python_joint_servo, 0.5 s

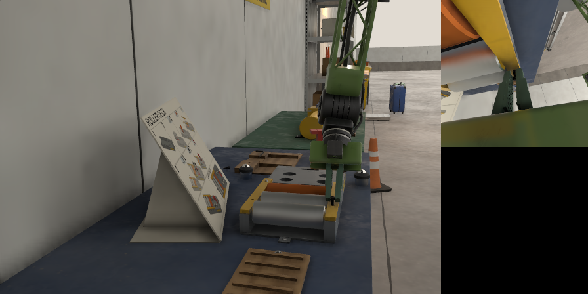R joints 5 44 126 49 47 -168, 620 87 62, -31 58 -76, -88 -47 0, 9. Torso joints 694. Base. Camera 130 893 384, 70 -68 -21, -70 -71 -3
arm.servo_j([0.081, 0.763, 2.203, 0.852, 0.816, -2.937])
arm.gripper.move(0.009)
torso.move(0.694)
base.move(0.000, 0.000, 0.000)

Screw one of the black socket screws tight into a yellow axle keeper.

arm.servo_j([0.081, 0.766, 2.204, 0.854, 0.814, -2.940])
arm.gripper.move(0.024)
